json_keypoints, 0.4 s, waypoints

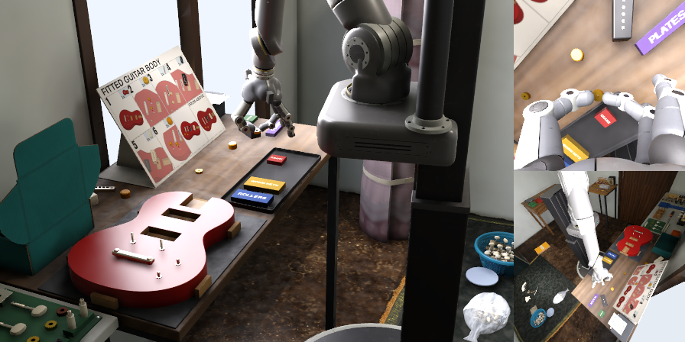R 418 -320 71, 14 -9 -99, -79 -61 -6, 13, tips 0 -21 158, 30 98 175, 0 15 160, -30 95 176. Base. Camera -62 1448 855, 24 -86 -45, -97 -25 -3
{"arm": {"points": [401.0, -309.1, 189.5, 430.8, -309.6, 72.1, 405.0, -329.7, 70.2], "thumb": [0.0, -20.9, 158.3], "index": [30.3, 98.2, 175.2], "middle": [0.0, 15.2, 159.9], "ring": [-30.3, 95.0, 176.3]}, "base": [0.0, 0.0, 0.000]}

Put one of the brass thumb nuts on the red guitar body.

{"arm": {"points": [398.4, -217.9, 191.8, 436.2, -228.7, 78.0, 424.0, -244.7, 77.2], "thumb": [0.0, -16.1, 156.0], "index": [30.3, 97.2, 175.6], "middle": [0.0, 9.1, 156.9], "ring": [-30.3, 94.8, 176.4]}, "base": [-0.1, 0.0, 0.000]}
